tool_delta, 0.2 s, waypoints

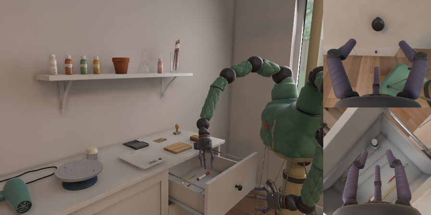R 247 524 1131, 0 82 -57, -87 -28 -41, 50. L 476 667 1051, -67 29 68, 51 -48 71, 102. Camera 726, 0 17 99, 100 0 0

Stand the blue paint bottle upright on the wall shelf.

R488489531503502494500 L500500500500500500500
